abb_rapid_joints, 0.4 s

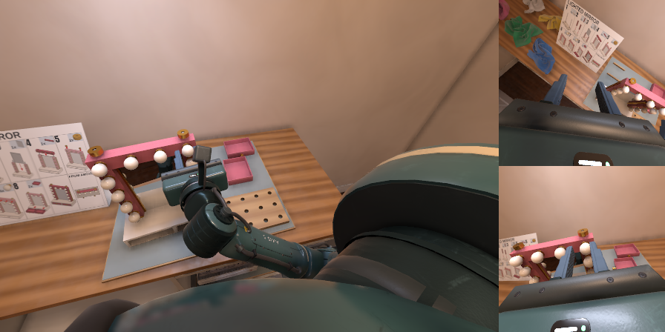R joints 9 11 -44 135 -52 -78 -135, 449 -125 318, 97 -21 -9, -21 -98 0, 30. L joints 96 61 -56 124 73 -101 59, 460 272 486, 70 6 -71, 9 -100 0, 54. Torso joints 433. Base. Head -35 44. Camera 97 -47 605, 59 -41 -70, -57 -82 0
T_ROB_R: MoveAbsJ [9.3,11.0,-44.4,135.1,-52.4,-78.4,-135.0], vmax, fine, tool0;
T_ROB_R: g_MoveTo 29.7;
T_ROB_L: MoveAbsJ [96.1,61.5,-56.2,123.6,72.6,-101.5,59.0], vmax, fine, tool0;
T_ROB_L: g_MoveTo 54.3;
Set_torso [433.4];
Set_base [0.0,0.0,0.0];
Set_head [-35.0,44.1];

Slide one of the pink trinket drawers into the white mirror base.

T_ROB_R: MoveAbsJ [9.4,10.8,-44.5,135.3,-52.5,-78.6,-135.3], vmax, fine, tool0;
Set_base [-0.1,-0.1,0.1];
